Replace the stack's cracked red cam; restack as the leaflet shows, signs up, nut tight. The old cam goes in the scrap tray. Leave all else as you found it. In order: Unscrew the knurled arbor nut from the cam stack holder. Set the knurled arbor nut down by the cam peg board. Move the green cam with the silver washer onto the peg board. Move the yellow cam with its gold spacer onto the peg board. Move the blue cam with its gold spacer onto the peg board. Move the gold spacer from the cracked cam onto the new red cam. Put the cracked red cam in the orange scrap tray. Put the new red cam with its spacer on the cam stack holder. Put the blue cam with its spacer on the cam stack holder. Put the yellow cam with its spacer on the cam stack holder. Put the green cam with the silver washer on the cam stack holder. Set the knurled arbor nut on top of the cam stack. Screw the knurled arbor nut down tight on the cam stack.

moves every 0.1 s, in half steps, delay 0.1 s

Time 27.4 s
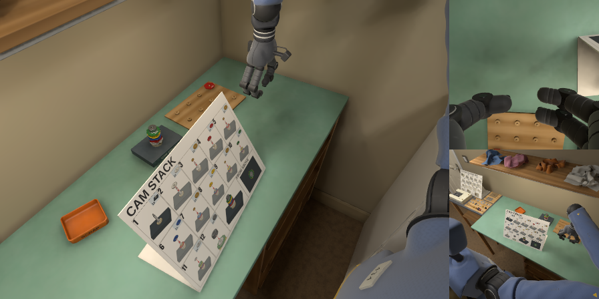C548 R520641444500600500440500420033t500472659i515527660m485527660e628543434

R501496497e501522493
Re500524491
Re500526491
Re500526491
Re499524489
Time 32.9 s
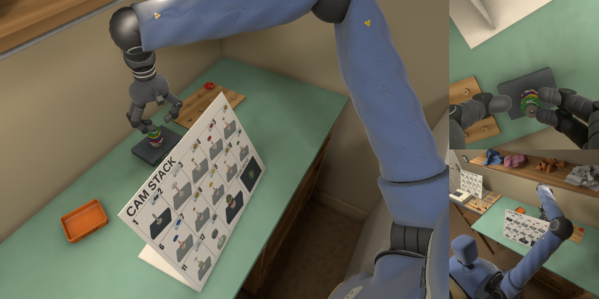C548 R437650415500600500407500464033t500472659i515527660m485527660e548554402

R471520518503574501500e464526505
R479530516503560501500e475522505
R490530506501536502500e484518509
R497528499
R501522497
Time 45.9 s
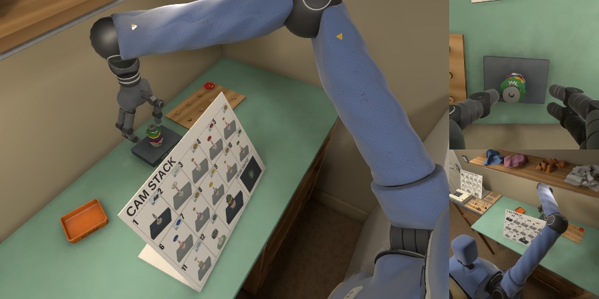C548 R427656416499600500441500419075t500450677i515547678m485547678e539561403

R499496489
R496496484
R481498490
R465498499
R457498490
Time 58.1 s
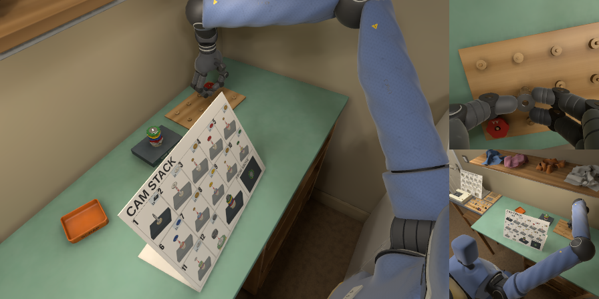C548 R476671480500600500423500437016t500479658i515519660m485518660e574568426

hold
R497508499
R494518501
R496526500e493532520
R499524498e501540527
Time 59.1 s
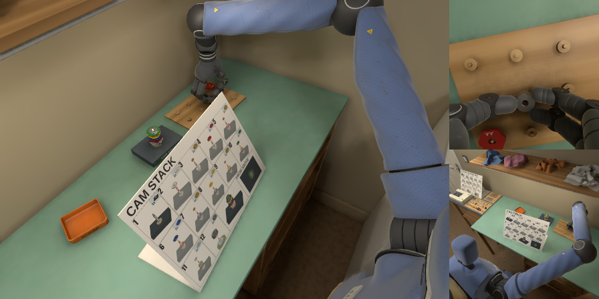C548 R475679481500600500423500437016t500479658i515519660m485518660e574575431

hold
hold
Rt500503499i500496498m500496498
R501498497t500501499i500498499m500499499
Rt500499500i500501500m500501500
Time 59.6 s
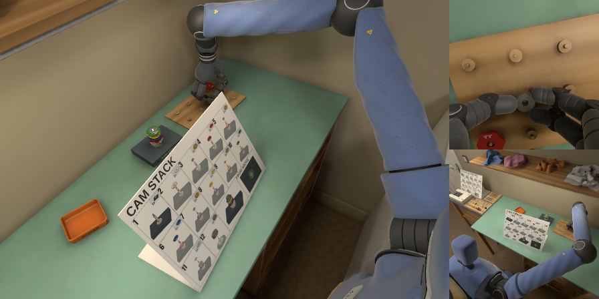C548 R476679481500600500423500437017t500479658i515519660m485518660e574575431

R499496498t500498500i500502500m500502500
R499482498t500497500i500504500m500504500
R500464496t500495500i500505500m500505500
R491448484502498499500t500488500i500512500m500513500
R481444470502496499500t500488501i500512500m500513500
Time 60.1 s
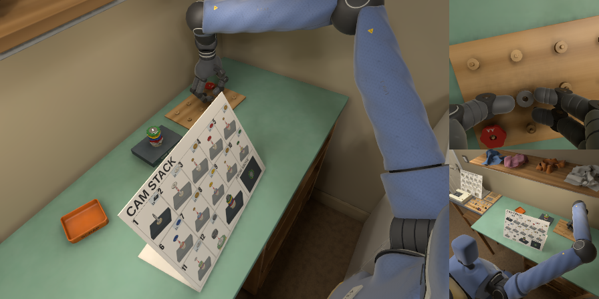C548 R475674480500600500423500436029t500473658i515525660m485524660e574573429

R463446447500494500500e471474473
R451452429500492500500t500496501e464476470
R440460419500490500500t500499500e458480471
R437466414500490500500e456484472
R439470413500490500500e455486473
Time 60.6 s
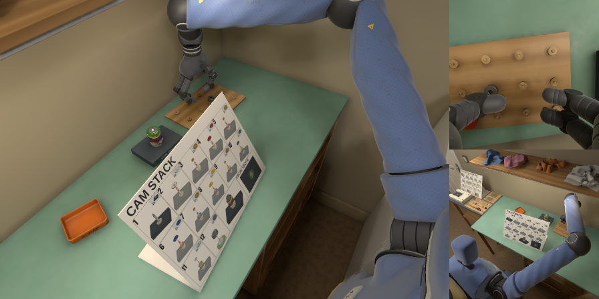C548 R462662462500600501428500431047t500464659i515534660m485534660e566565421

R438474411500490500500e452488472
R439476413498490501500e451490470
R436480412498490501500e449494471
R438484411500490500500e447496470
R437486409500490500500e446496469
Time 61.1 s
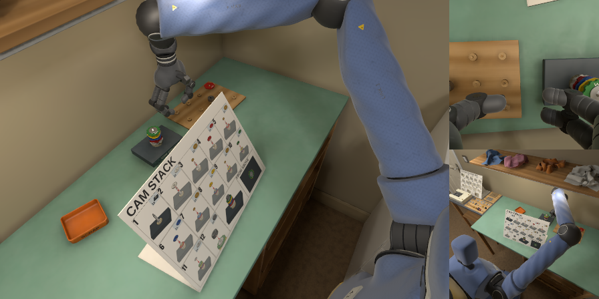C548 R445657439500600501435501424047t500464659i515534660m485534660e553561412

R440488414498492501500e448500469
R444492421498492501500e452502472
R455498436498492501500
R469504453500494500500
R483522475
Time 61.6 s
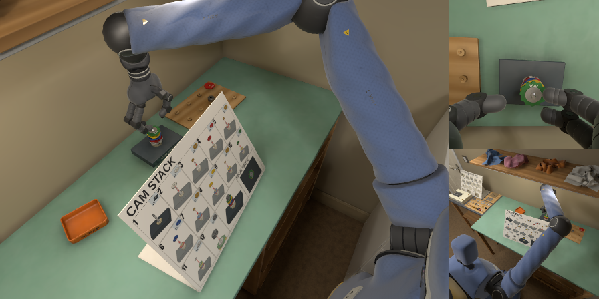C548 R431657420501600501440501420047t500464659i515534660m485534660e542560404

R495536491
R501536497
R501526497
R500512496
R501502497
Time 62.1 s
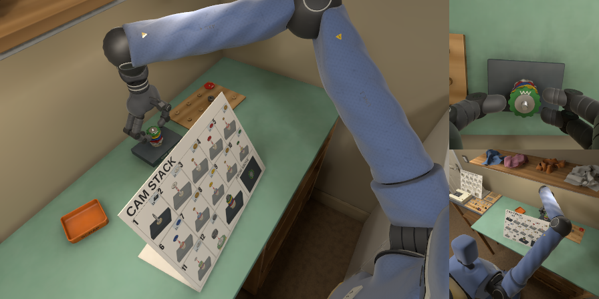C548 R430665419501600500441501420047t500464659i515534660m485534660e541564408

hold
hold
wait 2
Rt500504500i500495500m500495500
hold
Ri500495500
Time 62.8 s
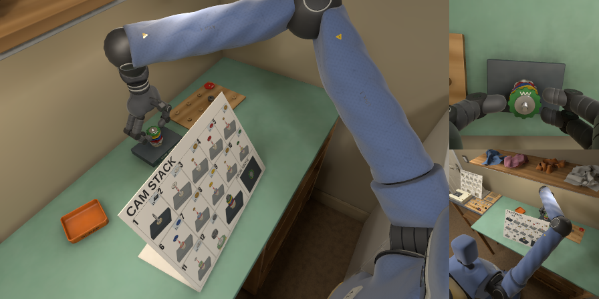C548 R431665419500600500441500420044t500466659i515532660m485532660e541564408

Rt500506499i500495500m500495500
Rt500501499i500499500m500495500
Rt500503498i500498499m500498499
Rt500505498i500496498m500497498
Rt500508497i500494498m500495498
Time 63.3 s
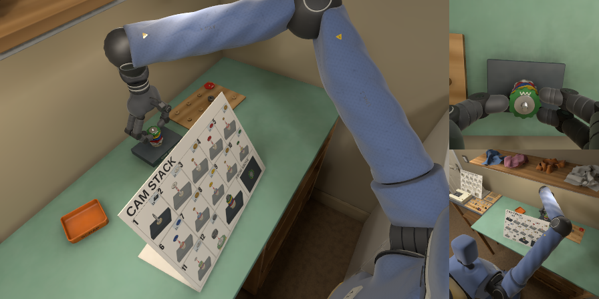C548 R431665419500600500441500420038t500468658i515529660m485529660e541564408

R501492497m500495498
R501480497t500508497i500494498m500494498
R501468497
R500462496e498486485
R508466507500502500500t500507498e504488491
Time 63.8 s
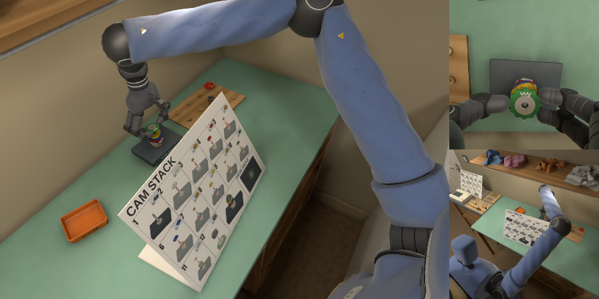C548 R431660419500600500441500420037t500469658i515528660m485529660e542562406

R523474528500506500500e516494505
R540486555500510500500e531504522
R557496576500514500500e542510534
R564510585500516500500e546516541
R565520587500516500500e545520543
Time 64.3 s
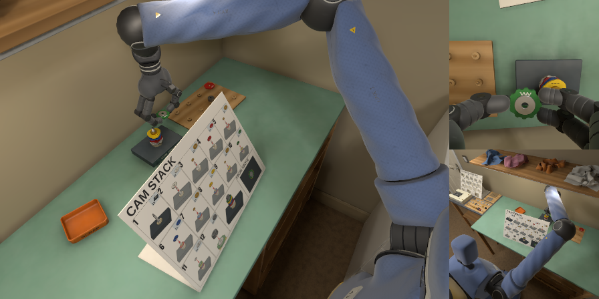C548 R442657435500600500433500426036t500469659i515528660m485529660e552562412

R562534582502516499500e542528545
R556548574502516499500e535536547
R542558554502514499500e526540543
R526562534502512499500e513538536
R512554514502508499500e504534528
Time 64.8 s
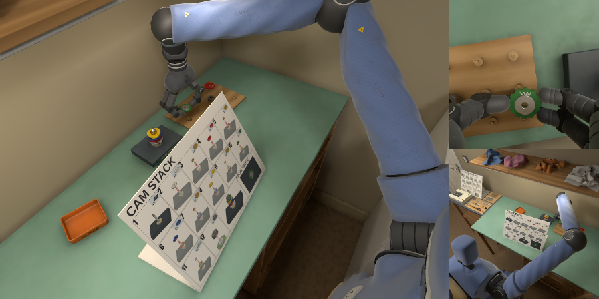C548 R455671453500600500423500436036t500469659i515528660m485529660e561569423

R504542503500504500500e499528519
R501530497
R501522497
R500514496
R501506497
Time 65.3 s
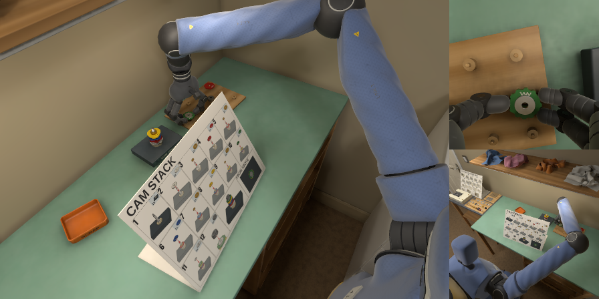C548 R455680453500600500422500437036t500469659i515528660m485529660e562574426

hold
hold
hold
R501498497t500504499i500497499m500497499
R500500496t500499500i500499500m500499500
R498502497t500498500i500502500m500502500
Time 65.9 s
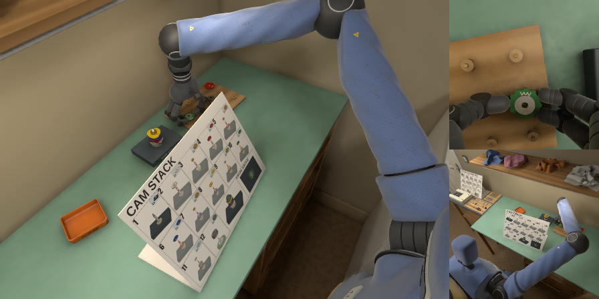C548 R455681453500600500422500437037t500469659i515528660m485529660e562574426

R499502498t500497500i500503500m500503500
Rt500497500i500504500m500504500
R501494497i500504500m500504500
R501486497
R501476497
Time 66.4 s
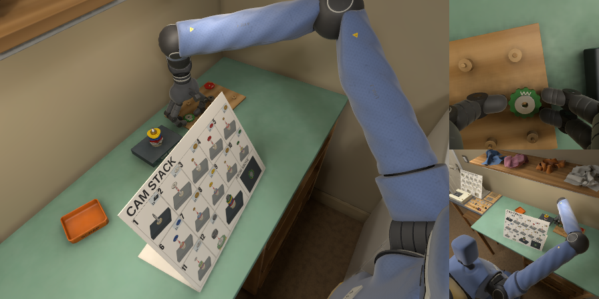C548 R455681453500600500422500437046t500465659i515533660m485534660e562574426

R501468497
R500458496
R493442488500496500500
R484426477500490500500e480464465
R467422454502488499500
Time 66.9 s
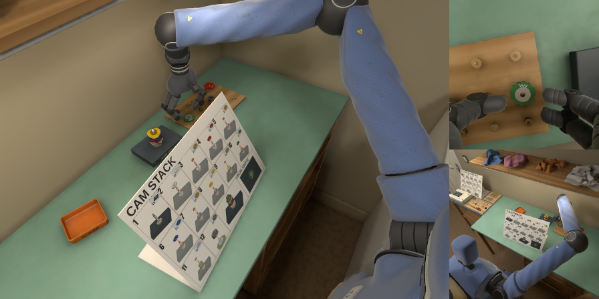C548 R454668451499600500425499434047t500465659i515534660m485534660e561568421

R453430433502486499500
R441446416500484500500
R437464409500484500500e442482455
R437478409500484500500e440486456
R439488413500484500500
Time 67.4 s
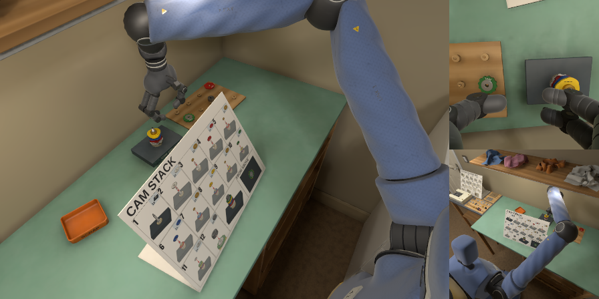C548 R439656430500600501435501424047t500465659i515534660m485534660e549560409

R452498431498486501500
R465510451498490501500
R483532473500494500500
R496548489
R501548497
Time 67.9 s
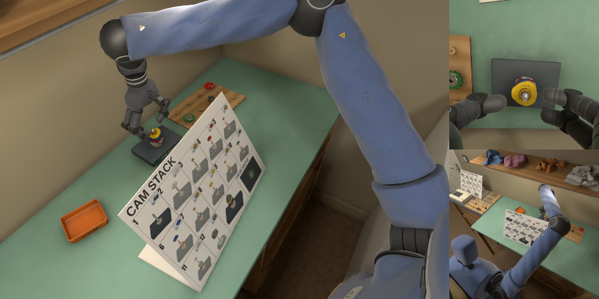C548 R431662419500600501441501419047t500465659i515534660m485534660e541563407

R502538499e499520519
R501520497
hold
hold
hold
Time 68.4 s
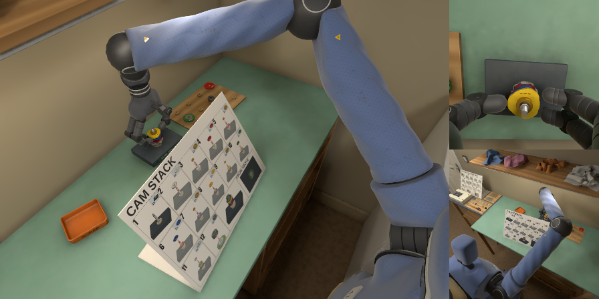C548 R431667419500600500441500419047t500465659i515534660m485534660e541565409

Rt500503499i500496500m500496500
Rt500504499i500495500m500495500
Ri500495500
Rt500506500i500495500m500495500
Rt500501500i500499500m500495500
Rt500501499i500499499m500499499
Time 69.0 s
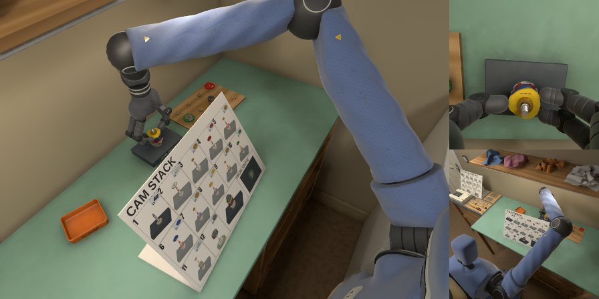C548 R431667419500600500441500419038t500469659i515529660m485530660e541565409

Rt500504498i500497498m500497498
Rt500508497i500494498m500496498
R501494497t500507498i500495499
R501480497i500495499m500495499
R501464497t500506498
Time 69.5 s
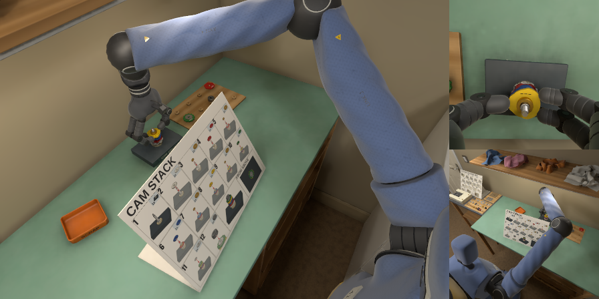C548 R431667419500600500441500419037t500469658i515528660m485529660e542564408

R501454497
R501452502i500495498
R507462524500504500500
R513476552500508500500t500507497i500494498m500495498
R522492584500512500500e505512513
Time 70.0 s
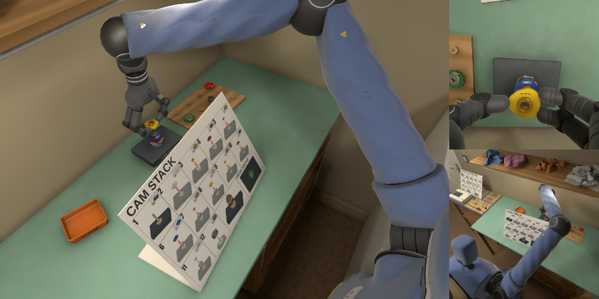C548 R432657423500600501439500421037t500469659i515528660m485529660e543561406

R529504603500516500500e504518519
R531514611500516500500m500494498e500528525
R530524610500516500500e497536531
R527540600502516499500e496542534
R525554585502516499500e496546537
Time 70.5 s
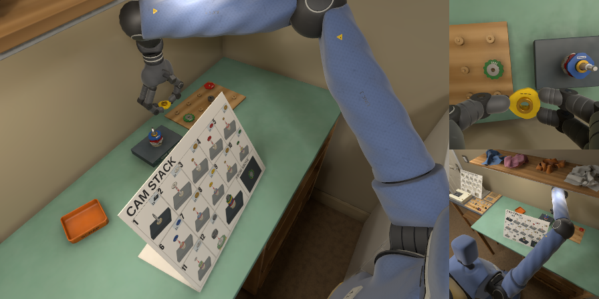C548 R439661452500600499429499430036t500469658i515528660m485528660e544568413

R516562557503514501500e497548536
R510562531503510501500e500544532
R506550510503506501500
R500536500t500508497i500495499
R501526497
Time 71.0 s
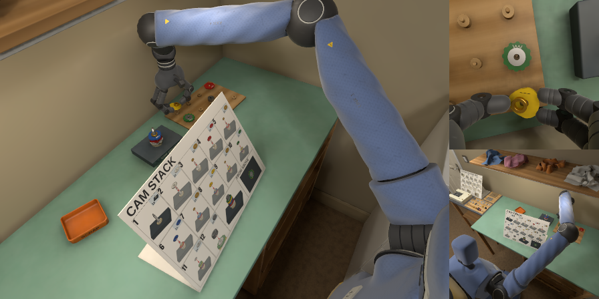C548 R442676463500600500422500437034t500470658i515526659m485527659e546577420

R501522497
R501510497
hold
R500496496
hold
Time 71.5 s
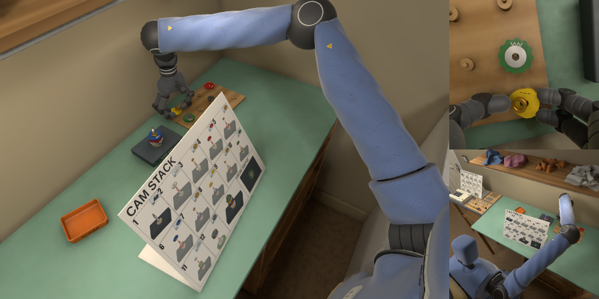C548 R442680463500600500422500437033t500471659i515526659m485527659e546578422

hold
hold
hold
R501500497
hold
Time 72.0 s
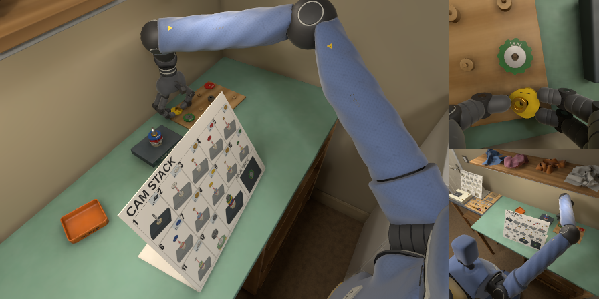C548 R442680463500600500422500437033t500471659i515526660m485527659e546578422

R501502497
hold
hold
Rt500506497i500496499m500497500
R501498497t500502499i500499500m500499500
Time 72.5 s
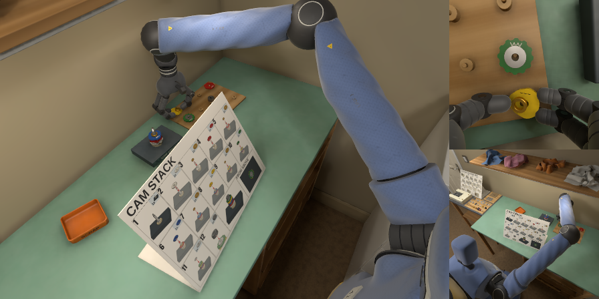C548 R442681463500600500422500437033t500470659i515526659m485527659e546579422

Rt500499500i500501500m500500499
Rt500498500i500502500m500501500
Rt500497500i500504500m500503500
Rt500495500i500505500m500504500
R500492496t500495500i500506500m500506501
